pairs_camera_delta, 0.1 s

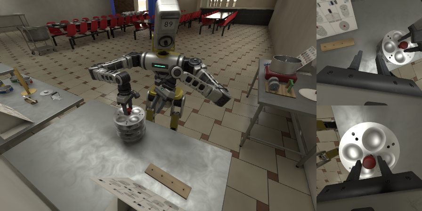R -179 29 863, 1 80 60, -34 57 -75, 47. L -15 16 743, -47 84 26, -52 -50 69, 40. Base. Camera 740, -1 -80 -60

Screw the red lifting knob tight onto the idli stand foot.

R: position x=+0 y=+0 z=+0 rotation rx=-0.3 ry=-21.7 rz=-16.1 | base forward=+0 left=+0 turn_left=+0.0
